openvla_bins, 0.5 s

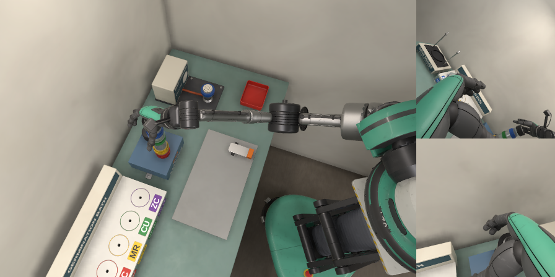R -204 -11 941, -43 63 65, -59 -74 33, 84, tips 15 -3 125, 24 96 126, 6 96 125, -10 41 65, -22 40 59. L 123 353 660, -46 -81 37, 88 -47 6, 96, tips 15 12 123, 21 -106 124, 4 -106 125, -13 -107 122, -28 -104 102. Camera 1199, 0 -40 -92

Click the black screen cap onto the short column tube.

127 134 139 128 128 128 223 128 128 128 128 128 128 128 128 128 128 128 129 128 127 129 128 128 128 128 128 128 255 128 128 128 128 128 128 128 128 128 128 128 128 128 128 128
